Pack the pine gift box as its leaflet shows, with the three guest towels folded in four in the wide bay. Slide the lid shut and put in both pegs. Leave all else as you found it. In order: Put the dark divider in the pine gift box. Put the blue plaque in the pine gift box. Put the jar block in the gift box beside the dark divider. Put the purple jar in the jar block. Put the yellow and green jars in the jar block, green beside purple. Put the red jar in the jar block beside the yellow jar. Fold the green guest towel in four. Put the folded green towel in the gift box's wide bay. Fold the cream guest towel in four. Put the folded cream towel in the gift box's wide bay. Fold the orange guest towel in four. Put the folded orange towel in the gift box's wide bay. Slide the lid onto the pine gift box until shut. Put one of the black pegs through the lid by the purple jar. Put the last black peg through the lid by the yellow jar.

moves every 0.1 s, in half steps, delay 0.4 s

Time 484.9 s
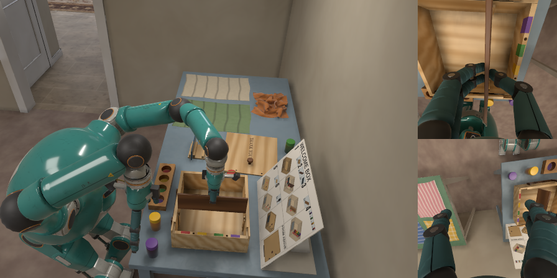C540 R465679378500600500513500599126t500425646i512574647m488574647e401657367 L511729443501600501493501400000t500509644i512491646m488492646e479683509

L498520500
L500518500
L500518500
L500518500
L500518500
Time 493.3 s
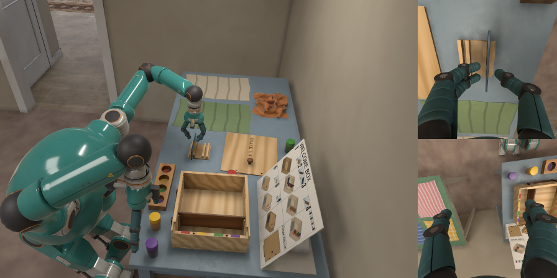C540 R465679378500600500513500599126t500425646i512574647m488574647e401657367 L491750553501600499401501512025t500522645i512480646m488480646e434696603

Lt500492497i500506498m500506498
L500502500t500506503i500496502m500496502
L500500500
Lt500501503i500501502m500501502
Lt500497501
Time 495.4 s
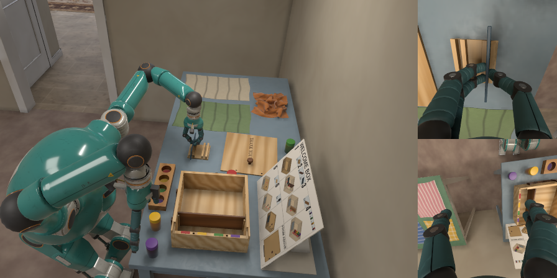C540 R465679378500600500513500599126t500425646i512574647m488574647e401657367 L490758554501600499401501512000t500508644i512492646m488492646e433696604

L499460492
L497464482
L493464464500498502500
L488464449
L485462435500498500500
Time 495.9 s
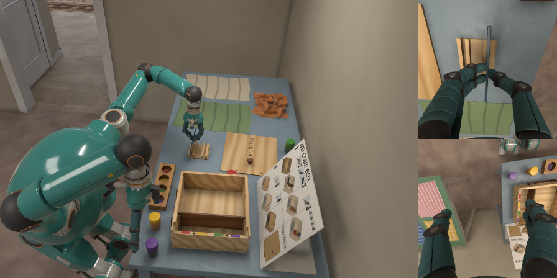C540 R465679378500600500513500599126t500425646i512574647m488574647e401657367 L490750554501600499401501512000t500508644i512492646m488492646e433696603

L484460427500498500500e546484474
L484460425500498500500
L484462425500496500500
L484468423
L484474421500498502500
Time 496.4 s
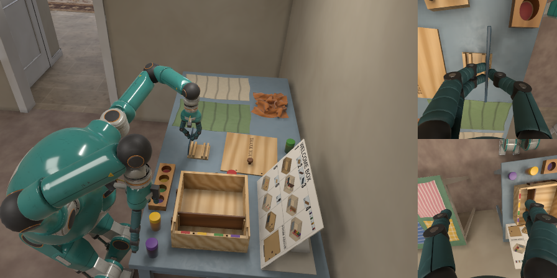C540 R465679378500600500513500599126t500425646i512574647m488574647e401657367 L487739541501600499401501511000t500508644i512492646m488492646e440695600

L485486419e554478447
L487494417
L485498415
L485500413498498500500
L487502415e544482428
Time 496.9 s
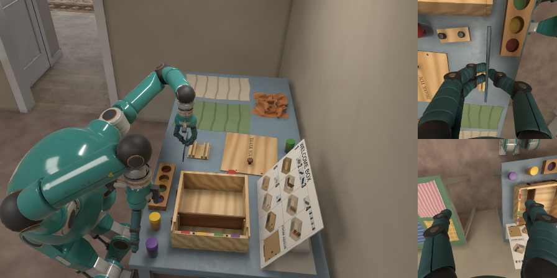C540 R465679378500600500513500599126t500425646i512574647m488574647e401657367 L482731520500600500400500508000t500508644i512492646m488492646e455690590

L487502415t500470481i500525486e540482427
L485500413e538484423
L487500415e534486419
L487500415500498500500e527484418
L487500415
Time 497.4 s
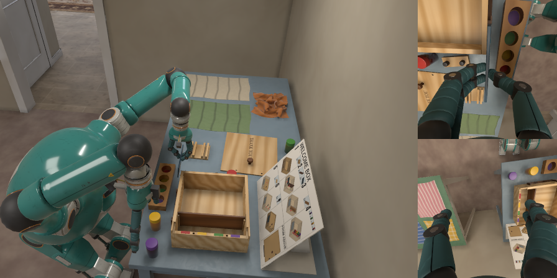C540 R465679378500600500513500599126t500425646i512574647m488574647e401657367 L479731496500600500400500507000t500508644i512492646m488492646e469685572

L488504425
L491508437
L496512450
L501518462
L504526470
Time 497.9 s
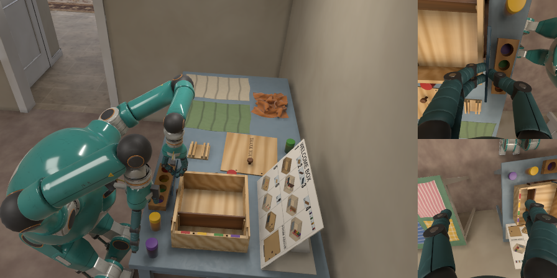C540 R465679378500600500513500599126t500425646i512574647m488574647e401657367 L475730475500600500400500506000t500508644i512492646m488492646e478681549

L504530472
L504526476
L503520482
L501512490
hold
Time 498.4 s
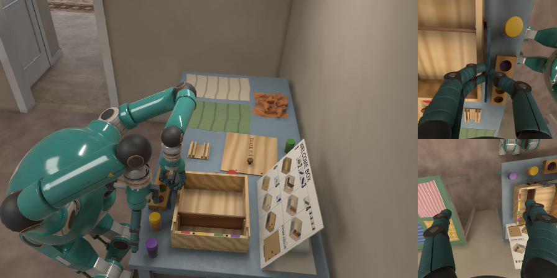C540 R465679378500600500513500599126t500425646i512574647m488574647e401657367 L474736461500600500400500506000t500508644i512492646m488492646e481682536

hold
hold
hold
L502502500500500496500e496490502
L502504502500498494500
L502504502498498494500
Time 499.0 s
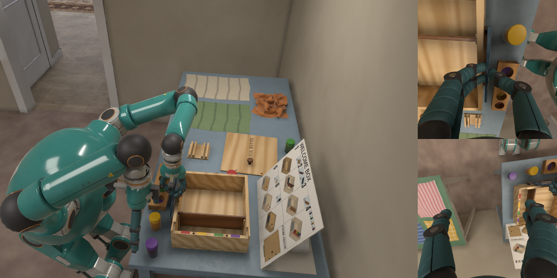C540 R465679378500600500513500599126t500425646i512574647m488574647e401657367 L475739458500600500400500506000t500508644i512492646m488492646e483684532

L504506502499500492500
L504506502499500492500
L502504502500500494500
L502502502
hold
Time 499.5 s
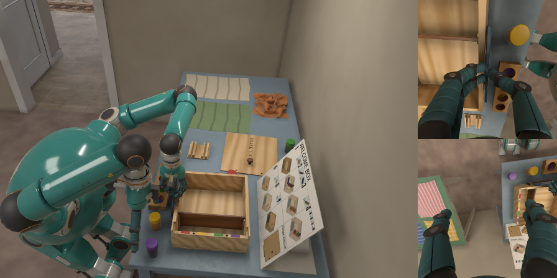C540 R465679378500600500513500599126t500425646i512574647m488574647e401657367 L476740458504600499400504506000t500508644i512492646m488492646e482683533

hold
L502504498
L502506498
L502508500
L502508500t500471481i500525485m500526485
L500508500
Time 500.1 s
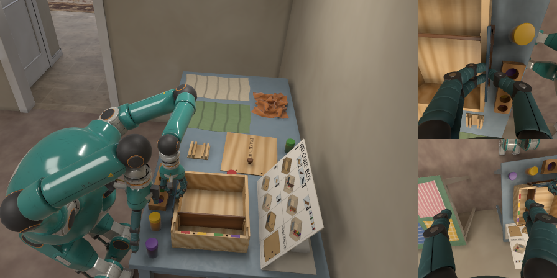C540 R465679378500600500513500599126t500425646i512574647m488574647e401657367 L476741458508600499400508506000t500508644i512492646m488492646e482683533

L500506500
L500504500
hold
hold
Lt500484492i500513493m500514493
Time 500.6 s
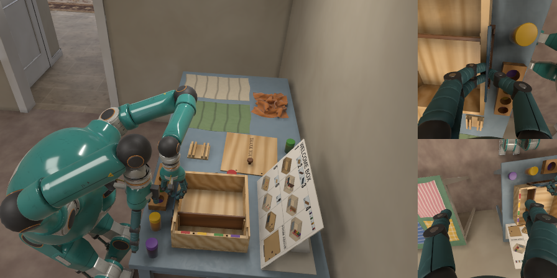C540 R465679378500600500513500599126t500425646i512574647m488574647e401657367 L476743458508600499400508506000t500508644i512492646m488492646e482684533

Lt500499500i500501500m500501500
Lt500501500i500499500m500499500
Lt500502500i500497500m500497500
Lt500503499i500496500m500496500
Lt500505499i500493500m500493500
L502502500t500506500i500493501m500492501
Li500492501m500491501
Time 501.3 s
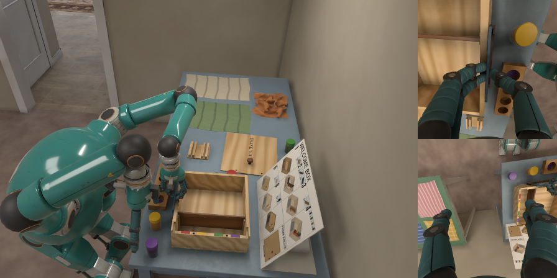C540 R465679378500600500513500599126t500425646i512574647m488574647e401657367 L476743458508600499400508506002t500511645i512491646m488492646e482684533

Lt500502501m500493501
Li500495501m500494501
Li500499500m500500501
Li500502500m500502500
Lm500503500
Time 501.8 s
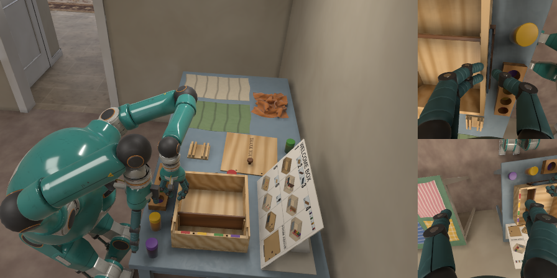C540 R465679378500600500513500599126t500425646i512574647m488574647e401657367 L477743458508600499400508506015t500517645i512484646m488484646e482684533

hold
hold
L498486500t500503500i500498500m500499500
L496472500t500504500i500496500m500496500
L496462500t500506500i500494500m500494500
L494460504500498500500t500503500i500497500m500497500
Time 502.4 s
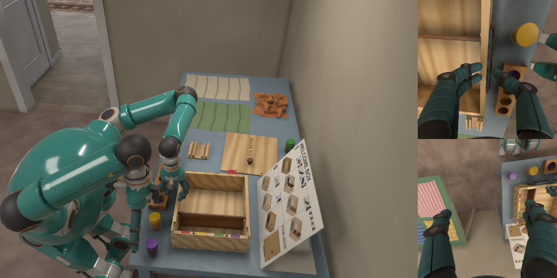C540 R465679378500600500513500599126t500425646i512574647m488574647e401657367 L477744458508600499400508506017t500517646i512484647m488483647e482684533

L491468509500490500500t500506500i500494500m500494500
L487482513500480502500t500504500i500496500m500497500
L486492519500470502500t500507500i500493500m500493500
L486498521498466502500t500503500i500497500m500497500e490484521
L486500523498464502500t500507500i500493500m500492500
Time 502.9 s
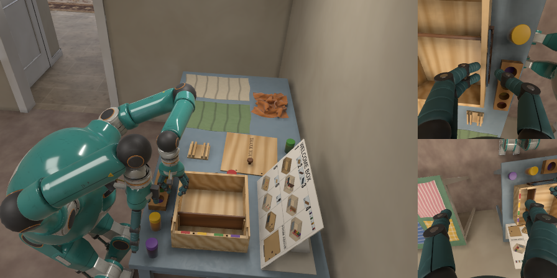C540 R465679378500600500513500599126t500425646i512574647m488574647e401657367 L476736458508600499400508505026t500522646i512479647m488479647e481681533

L484500523500464502500t500503500i500497500m500497500
L484500523500466502500t500508500i500492500m500492500
L484500523498466502500t500503500i500497500m500497500
L484500525498464502500t500508500i500492500m500492500
L484502525500464502500t500503500i500497500m500497500
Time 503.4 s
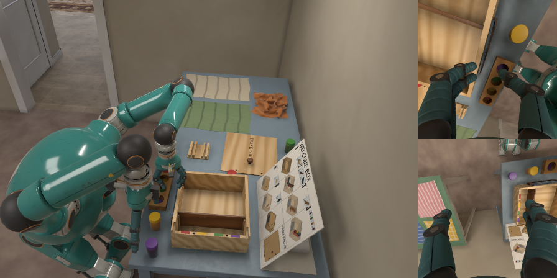C540 R465679378500600500513500599126t500425646i512574647m488574647e401657367 L472734463507600499403506478039t500529646i512473647m488473647e479677538

L484500523500464502500t500508500i500491500m500491500
L484500523500464502500t500503500i500496500m500497500e486484521
L484500523500464502500t500508500i500491500m500491500
L484500523498466502500t500503500i500497500m500496500
L484500523498466502500t500509500i500492500m500491500
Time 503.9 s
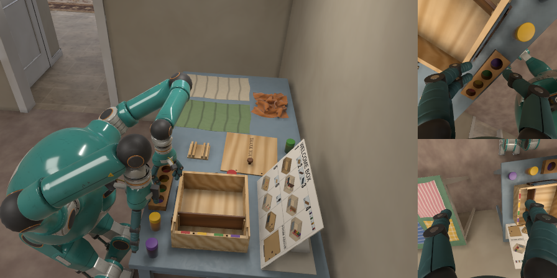C540 R465679378500600500513500599126t500425646i512574647m488574647e401657367 L467734470505600500415504447056t500537646i512465647m488464647e476675544

L484500523500464502500t500504500i500496500m500496500
L484500523500464502500t500509500i500491500m500492500
L484502523498464502500t500504500i500495500m500496500
L486504523498466502500t500508500i500492500m500492500
L488508521500468502500t500503500i500497500m500496500e500512520
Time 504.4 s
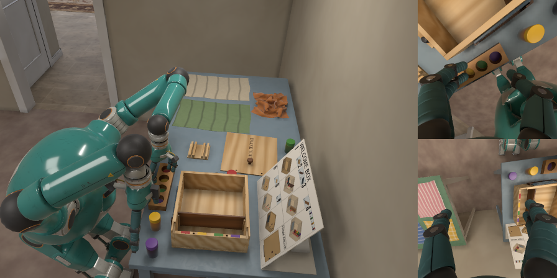C540 R465679378500600500513500599126t500425646i512574647m488574647e401657367 L463734477503600500438502422071t500544646i512457647m488456647e473672550

L489518517500474502500t500505500i500495500m500495500
L493528513500480502500m500497499
L497538508500486500500
L498548506500488500500
L500554506500488500500
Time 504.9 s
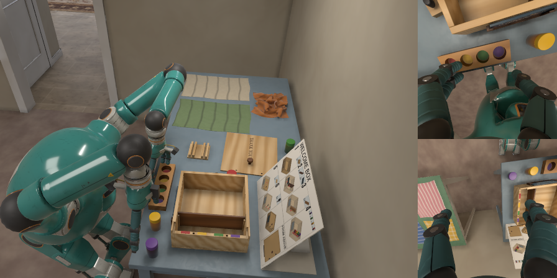C540 R465679378500600500513500599126t500425646i512574647m488574647e401657367 L459735483501600500467500406090t500554646i512447647m488447647e471672557

L500554506500488500500
L500554506500488500500
L498552506500488500500e512518497
L498542504498492500500e506510498
L500530502498494500500e506512498
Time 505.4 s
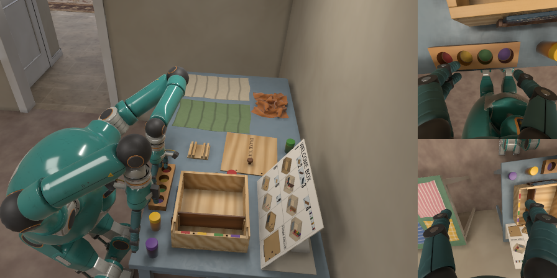C540 R465679378500600500513500599126t500425646i512574647m488574647e401657367 L458746485500600500482500402095t500557646i512445647m488444646e473677558

L500516502
hold
hold
hold
L504504500500498498500
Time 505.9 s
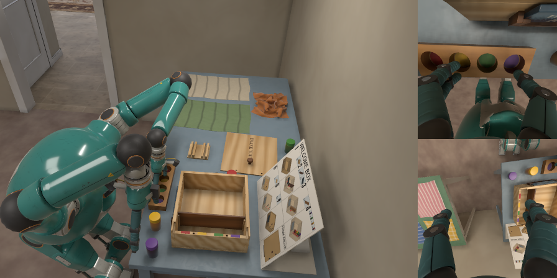C540 R465679378500600500513500599126t500425646i512574647m488574647e401657367 L458758486500600499491499400095t500557646i512444647m488444646e476682557

L508508499
L508510499
L508510499
L504512500
L502514500
L500516500
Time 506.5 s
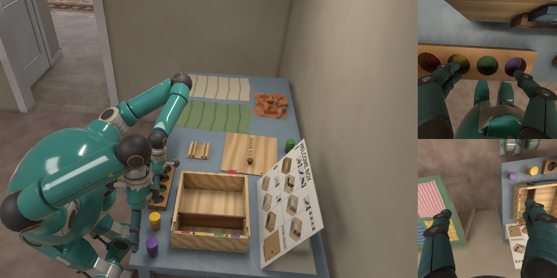C540 R465679378500600500513500599126t500425646i512574647m488574647e401657367 L459760487501600499492499400095t500557646i512444647m488444646e476683557

L498516500
L500516500
L500516500
L500512500
L500508500
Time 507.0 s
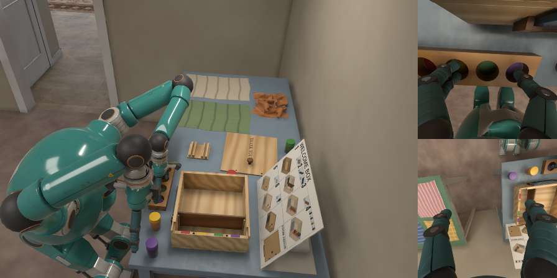C540 R465679378500600500513500599126t500425646i512574647m488574647e401657367 L460764486501600499492499400095t500557646i512444647m488444646e478685557

hold
hold
L500500500t500494499i500503499m500505500
Lm500506500
Li500504500
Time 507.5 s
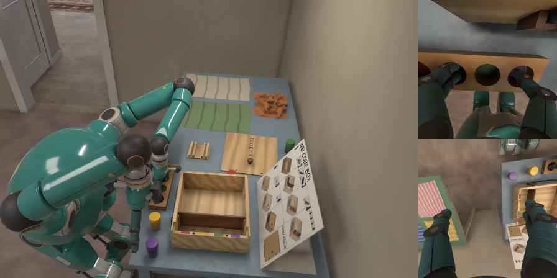C540 R465679378500600500513500599126t500425646i512574647m488574647e401657367 L460767486501600499492499400095t500557646i512444647m488444646e479687556

Lt500498500i500505500m500506500
Li500506500m500506500
Lt500499500m500506500
Lt500498500i500505500m500506500
Lt500497500i500505500m500505500
Lt500496500i500506500m500505500
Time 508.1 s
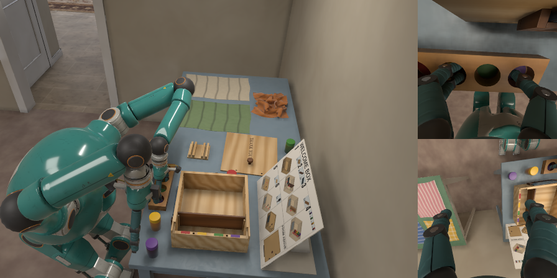C540 R465679378500600500513500599126t500425646i512574647m488574647e401657367 L460767486501600499492499400085t500551645i512449647m488450646e479687556

Lt500496500i500505500m500505500
Lt500496500i500505500m500501500
Lt500496500i500505500m500499500
Lt500495500i500505500
Lt500493500i500505500m500506500
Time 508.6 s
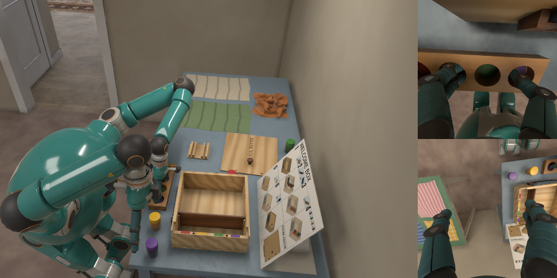C540 R465679378500600500513500599126t500425646i512574647m488574647e401657367 L460767486501600499492499400074t500548645i512456646m488457646e479687556

Lt500479497i500516498m500517498
Lt500466492i500526495m500527495
Lt500463490i500529493m500528494
Lt500462489i500531492m500530493
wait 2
L500488500
L500476500
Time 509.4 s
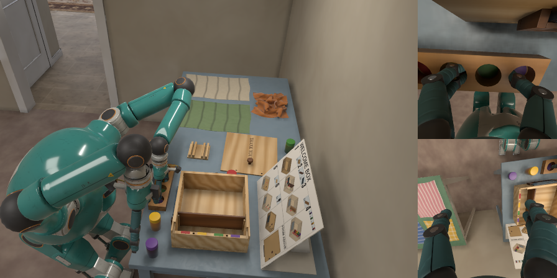C540 R465679378500600500513500599126t500425646i512574647m488574647e401657367 L460767486501600499492499400064t500542645i512461646m488461646e479687556

L500468500
L500466500e486476505
L502460500
L502454500
L504444500
L504438500502500500500
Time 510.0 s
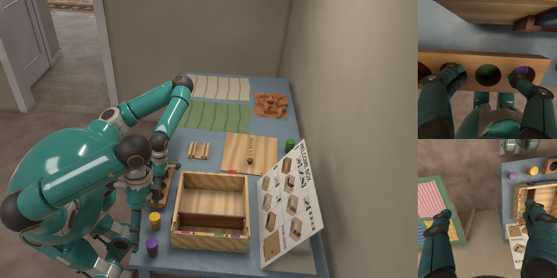C540 R465679378500600500513500599126t500425646i512574647m488574647e401657367 L460762486501600499492499400064t500542645i512461646m488461646e478685557

L504434498
L504434498e480472506
L506440498e482474505
L509448493500498500500e488480499
L517462487500488500500
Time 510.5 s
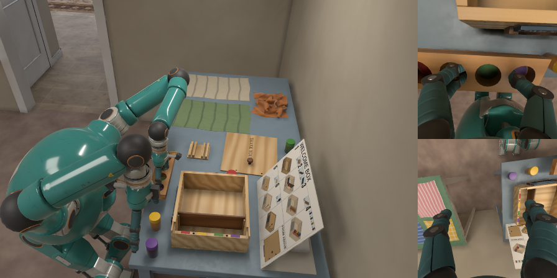C540 R465679378500600500513500599126t500425646i512574647m488574647e401657367 L460748486501600499492499400064t500542645i512461646m488461646e473679559

L524478478502478500500
L530490471502474500500
L534496469500472500500
L536500469500470500500
L534500469500470500500
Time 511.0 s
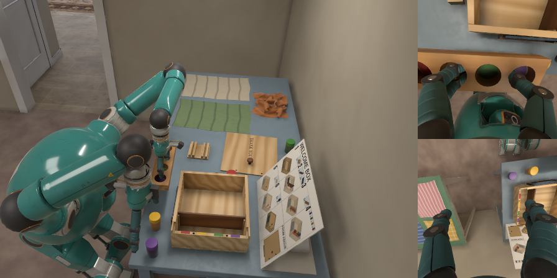C540 R465679378500600500513500599126t500425646i512574647m488574647e401657367 L463734484501600499498499400064t500542645i512461646m488461646e470673560

L533498467500472500500
L533498467500472500500e505492465
L534500469500472500500
L534498469500472500500
L535498467500470500500
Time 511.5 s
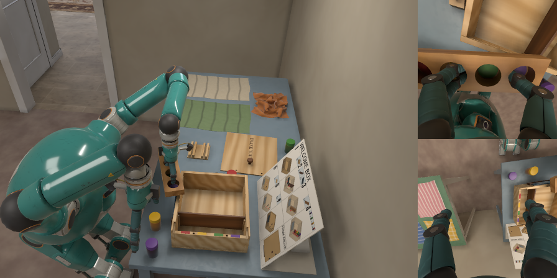C540 R465679378500600500513500599126t500425646i512574647m488574647e401657367 L472733476501600500525499403064t500542645i512461646m488461646e472672551

L535498467500470500500
L533500467502472500500
L533500467500472500500
L533500465500472498500
L533500463500472498500
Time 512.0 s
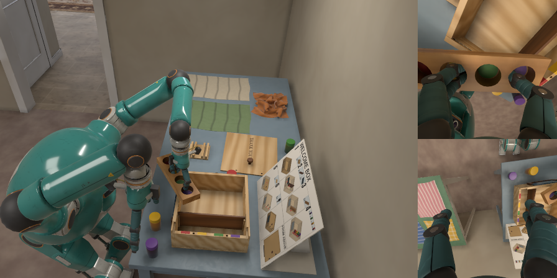C540 R465679378500600500513500599126t500425646i512574647m488574647e401657367 L482733467500600500551500414064t500542645i512461646m488461646e474671542

L531500463500472498500
L531500463500470498500
L533500463500470500500e498500456
L533500463500472500500
L531498461500472498500
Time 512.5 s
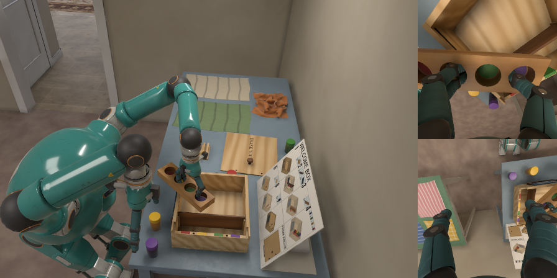C540 R465679378500600500513500599126t500425646i512574647m488574647e401657367 L491733457500600500572500430064t500542645i512461646m488461646e476672531

L531500461500472498500
L533500463500472498500
L533502463500472498500
L533500463500472498500
L531500463498472498500
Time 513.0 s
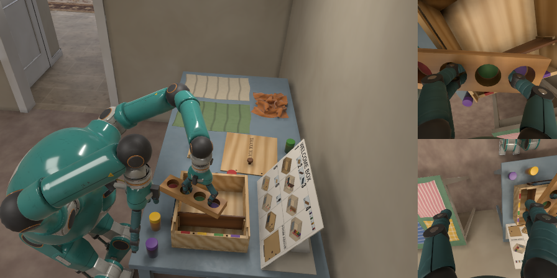C540 R465679378500600500513500599126t500425646i512574647m488574647e401657367 L500733447501600500588500453064t500542645i512461646m488461646e476673519

L531502463498472498500
L529504468500474500500
L528512474500480500500
L524518480500486498500
L521520484500490498500
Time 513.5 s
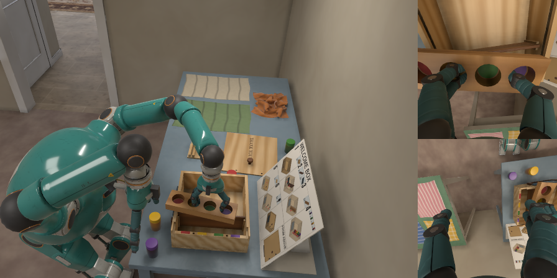C540 R465679378500600500513500599126t500425646i512574647m488574647e401657367 L509733437501600500598499478064t500542645i512461646m488461646e475677505

L517518489500494500500
L511510493500496500500
hold
hold
hold
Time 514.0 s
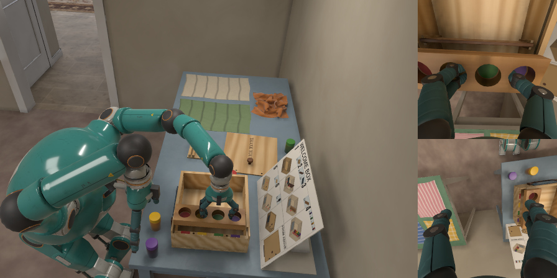C540 R465679378500600500513500599126t500425646i512574647m488574647e401657367 L515737431502600500600498493064t500542645i512461646m488461646e474685493

hold
L500502502
L500504504500502502500
L500504504
L498506504
L498510504
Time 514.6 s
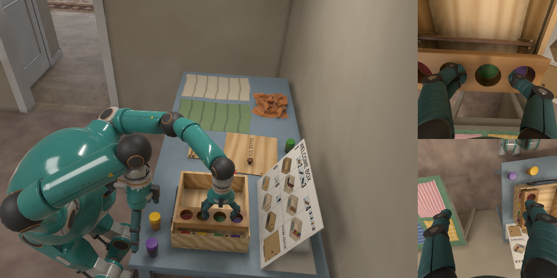C540 R465679378500600500513500599126t500425646i512574647m488574647e401657367 L517738430502600500600498495064t500542645i512461646m488461646e473687491

L500512502
L500512500
L500512500
L500510500
L500506500
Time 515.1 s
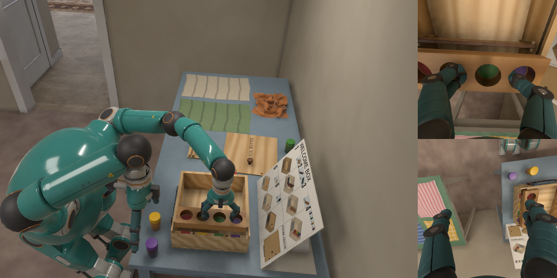C540 R465679378500600500513500599126t500425646i512574647m488574647e401657367 L517741431501600500600499494064t500542645i512461646m488461646e474687493

hold
L498500500
L498500500
hold
hold
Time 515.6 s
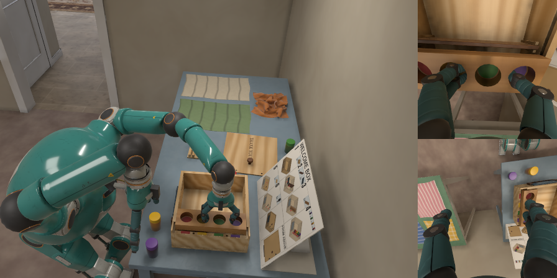C540 R465679378500600500513500599126t500425646i512574647m488574647e401657367 L517743431501600500600499494064t500542645i512461646m488461646e475688493

L500500500
L500502500
L500510500
L500516500
L500518500
L500518500
L500516500
